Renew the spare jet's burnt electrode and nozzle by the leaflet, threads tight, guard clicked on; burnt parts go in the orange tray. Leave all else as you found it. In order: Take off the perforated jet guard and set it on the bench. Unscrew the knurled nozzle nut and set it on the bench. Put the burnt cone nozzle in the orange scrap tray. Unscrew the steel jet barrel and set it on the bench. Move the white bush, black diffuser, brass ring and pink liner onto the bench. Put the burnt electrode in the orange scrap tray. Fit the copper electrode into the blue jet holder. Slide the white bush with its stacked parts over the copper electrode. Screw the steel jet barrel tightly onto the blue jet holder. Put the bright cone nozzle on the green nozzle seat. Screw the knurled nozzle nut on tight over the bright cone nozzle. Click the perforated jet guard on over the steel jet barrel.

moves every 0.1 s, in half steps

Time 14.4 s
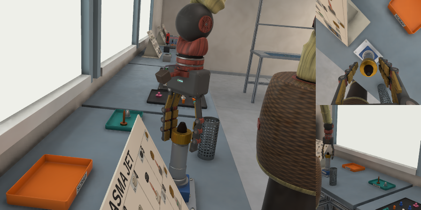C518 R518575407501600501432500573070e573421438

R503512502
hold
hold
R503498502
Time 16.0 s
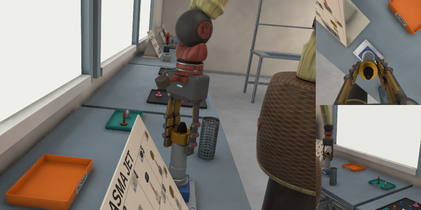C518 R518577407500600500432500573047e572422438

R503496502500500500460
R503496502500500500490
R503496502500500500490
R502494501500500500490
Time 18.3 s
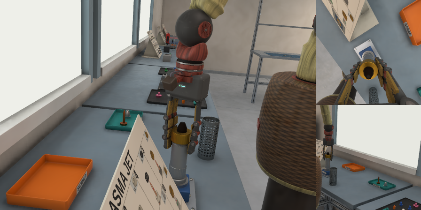C518 R518577407500600500418500558047e572422438

R500484500500532500500
R498476499500506500500
R498474499500456500500
R498474499499406502500
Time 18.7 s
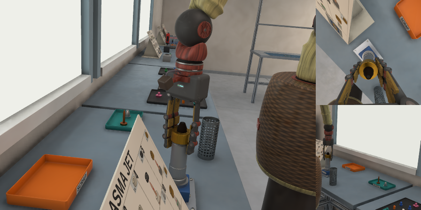C518 R518577407501600501419500559047e572422438

R498474499499382502500
R498474499499378502500
R498476499499378502500
R500478497499378502500
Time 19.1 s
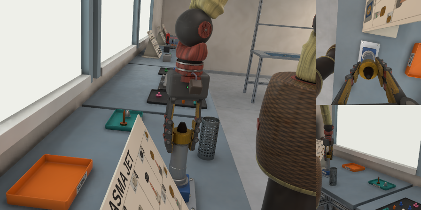C518 R518577407500600501403501476047e573422438

R501482498499378502500
R501484498499378502500
R503488500499378502500
R503490500500380500500
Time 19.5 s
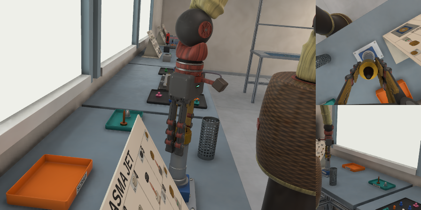C518 R518577407500600501458500409047e573422438

R504492501500380500500
R507494501500378500500
R507496501500378500500
R506496502500380500500
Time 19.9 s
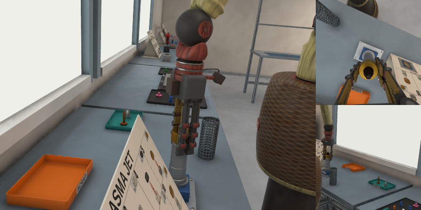C518 R518577407500600500544500410047e573422438

R506496502500380500500
R506496502500380500500
R506496502500380500500
R506496502500378500500
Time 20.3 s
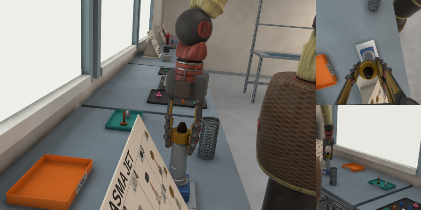C518 R518577407500600500597500477047e573422438

R506496502502378501500
R506496502502380501500
R505496504502380501500
R505496504502380501500
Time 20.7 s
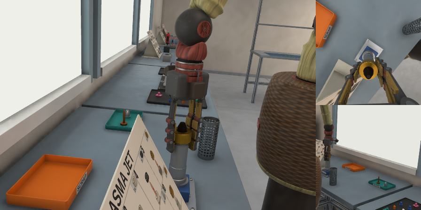C518 R518577407501600500579500561047e573422438

R505496504500380500500
R505496504500380500500
R503496502500378500500
R503496502500386500500
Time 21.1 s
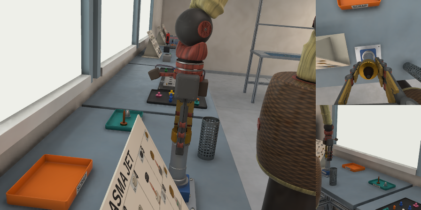C518 R518577407501600500514500599047e573422438

R503496502499428502500
hold
R503496502500496500500
hold
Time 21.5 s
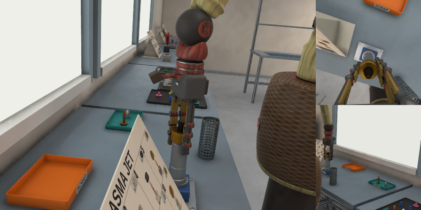C518 R518576407500600500471500596047e573422438

hold
R503496502500500500511
hold
hold
hold
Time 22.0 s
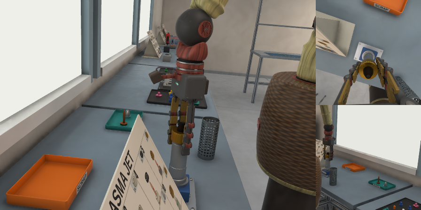C518 R518577407500600500471500596055e573422438

hold
hold
R503496500500508500500
R503494500500550500500
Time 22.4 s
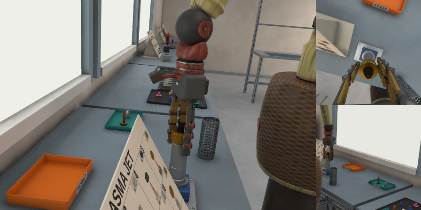C518 R518576407501600500477500597058e573422438

R502492501500596500500
R502490501499618502500
R503490502499622502500
R503492502500622500500
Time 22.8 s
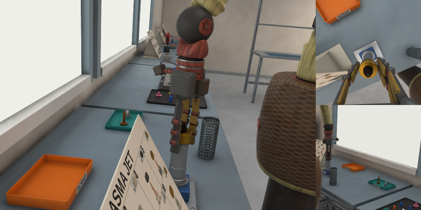C518 R518575407500600500558500581058e574421438

R502492501498622499500
R502492501500622500500
R502492501500622500500
R502492501500622500500
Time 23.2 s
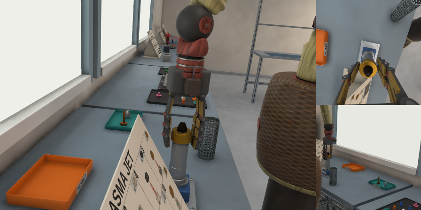C518 R518574407500600500600500505058e574421439

R502492501500622500500
R503492502498622499500
R504490501498622499500
R502490501500622500500
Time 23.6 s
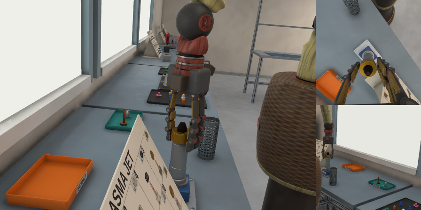C518 R518573407500600500574499433058e574421439

R502490501500622500500
R502492501500622500500
R502492501500622500500
R502492501500620500500
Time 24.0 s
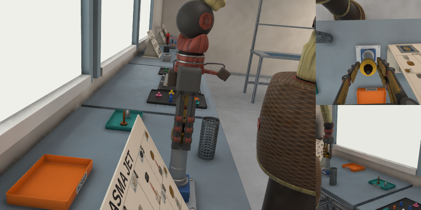C518 R518572407500600500483500401058e575420439

R504490501500620500500
R504490501500622500500
R503492502499622502500
R502492501499622502500
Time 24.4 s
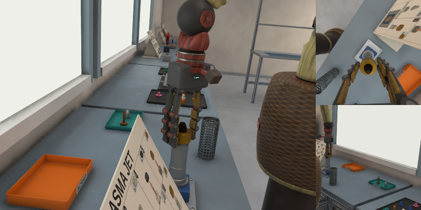C518 R518571407500600500413500452058e576419439

R503492502498622499500
R502492501498622499500
R502492501500622500500
R503492500500622500500
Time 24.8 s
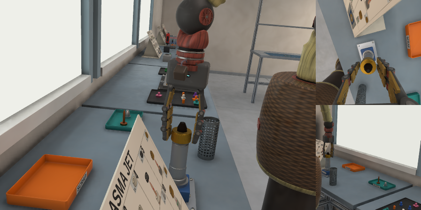C518 R518570407500600500404500528058e576419440

R503492500500614500500
R503494502500572500500
R503494502499526502500
R503496502499504502500
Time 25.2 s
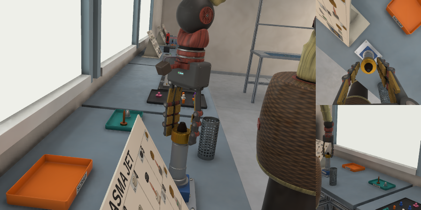C518 R518570407500600500432500574058e576419440

R502496501
R502496501500500500460
R502496501500500500460
R502496501500500500460
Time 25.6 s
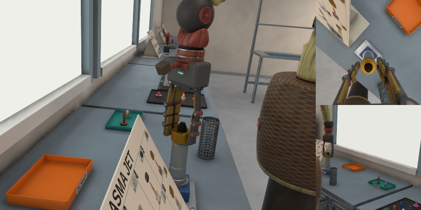C518 R518570407500600500433500574055e576419440

hold
R503496502500498500460
R504496501500500500490
R504496501500500500490
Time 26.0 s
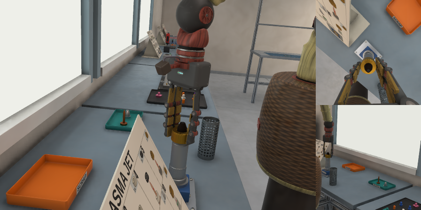C518 R518570407500600500433500574049e576419440

R504496501500500500490
R504496501500492500500
R503496502500450500500
R503496502500404500500
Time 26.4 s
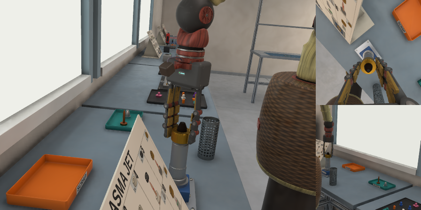C518 R518570407500600500417500555049e576419440

R503496502500382500500
R503496502502380501500
R503496502502378501500
R502496501499378502500
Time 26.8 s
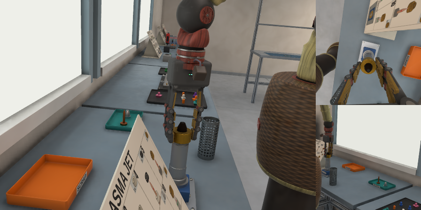C518 R518569407500600501405501470049e576419440

R502496501499378502500
R500496503499378502500
R500496503500378503500
R500496500500378503500
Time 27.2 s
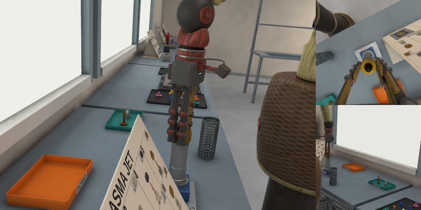C518 R518569407500600500464500407049e576419440

R500496500499378502500
R500496500499378502500
R500496500499378502500
R500496500499378502500
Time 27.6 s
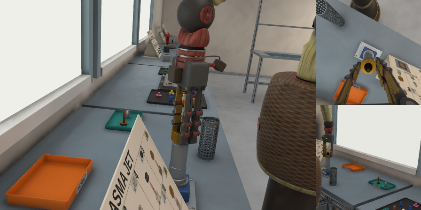C518 R518569407500600500550500413049e577419440

R498496499499378502500
R500496497499378502500
R500496497499378502500
R501496498499378502500
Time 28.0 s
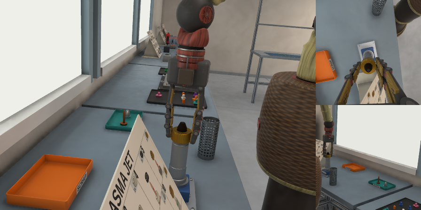C518 R518569407501600500599500485049e577419440

R501496498499378502500
R501496498500378500500
R502496497500378500500
R502496497499376502500
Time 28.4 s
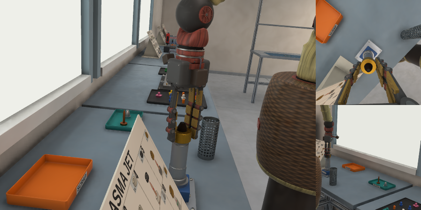C518 R518569407501600501573499568049e577419440

R504496498499376502500
R503496500499378502500
R503496500500378500500
R503496500500386500500
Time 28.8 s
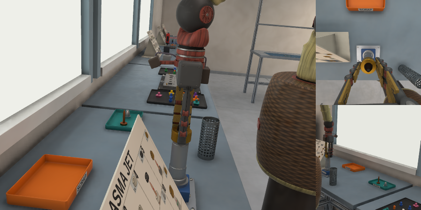C518 R518569407500600501493499600048e577419440

R503496500500428500500
hold
R503496500499496502500
hold
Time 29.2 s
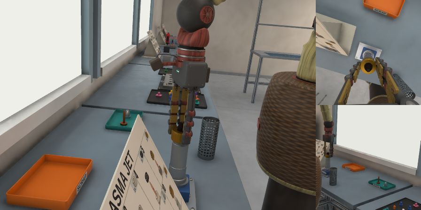C518 R518569407500600501471499596048e577419440

Re479496488
hold
Re479498491
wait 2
R503496500498500499510
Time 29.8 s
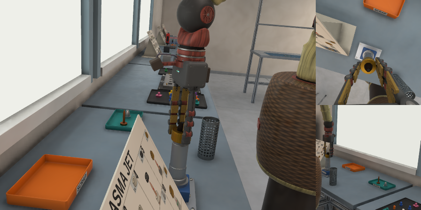C518 R518569407500600501471499596048e577418440

R503496500498500499509
hold
hold
hold
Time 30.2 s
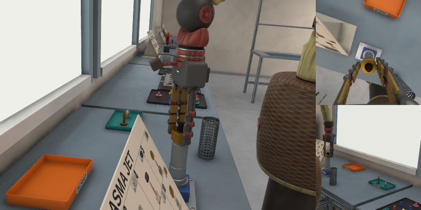C518 R518569407500600500471500596057e576418440

hold
R502498504500510500500
R503498502500550500500
R503496502500594500500
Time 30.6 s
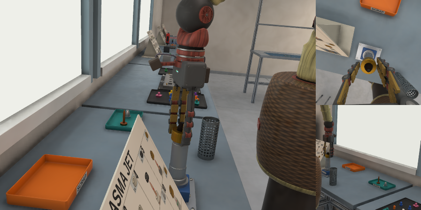C518 R518569407501600500486500599058e576419440

R502496501500618500500
R502496501500622500500
R503496502500622500500
R503496502500622500500
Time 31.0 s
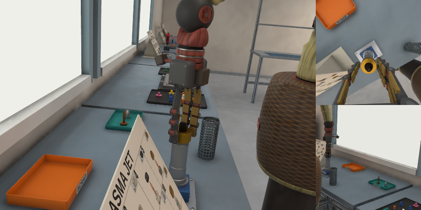C518 R518569407501600500567500574058e576419440

R503496502500622500500
R502496501500622500500
R503496500500622500500
R503498500500622500500
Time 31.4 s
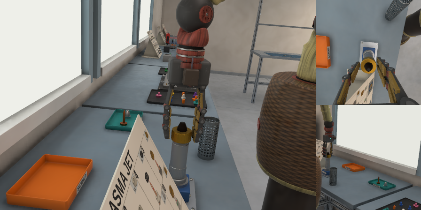C518 R518569407500600500600500494058e576419440

R503496502500622500500
R503496502500622500500
R503496502500622500500
R502496501500622500500
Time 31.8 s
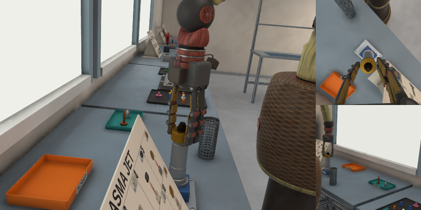C518 R518569407500600500558500418058e577419440

R502496501499622502500
R502496501499622502500
R504496501498622499500
R503496502498622499500
